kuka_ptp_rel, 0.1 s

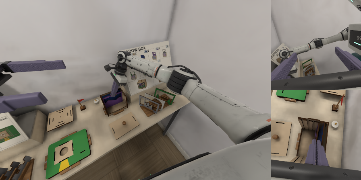R joints 76 9 -71 47 -89 82 -69, 587 -4 111, -7 40 -91, 97 23 3, 3. L joints 33 36 4 115 -57 83 -32, 376 117 427, -2 -100 -7, -100 2 2, 128. Torso joints 384. Base. Camera 148 -24 557, 68 -21 -70, -30 -95 0

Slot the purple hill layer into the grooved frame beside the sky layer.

R: GRIP(17.8)
